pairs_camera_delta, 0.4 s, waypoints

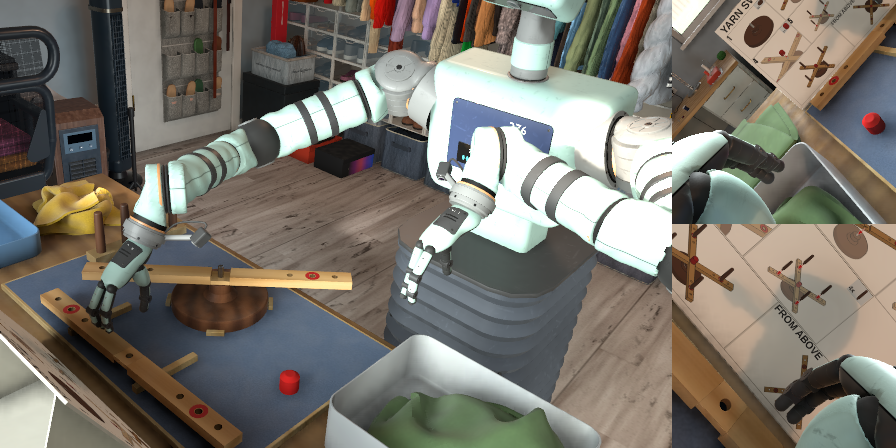R -319 138 951, -9 88 48, -61 33 -72, 52, tips 13 7 105, 18 71 106, 3 71 105. L 132 81 895, -10 88 47, 67 -29 69, 81, tips 13 10 103, 18 -89 104, 3 -90 105. Base. Camera 678, 9 -88 -46

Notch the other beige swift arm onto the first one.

R: position x=-13 y=+21 z=-9 rotation rx=-0.7 ry=+1.5 rz=+1.8 grip=+1 thumb thumb_x=+0 thumb_y=+1 thumb_z=+0 index index_x=+0 index_y=+0 index_z=+0 middle middle_x=+0 middle_y=-1 middle_z=+0 | L: position x=+0 y=+0 z=+0
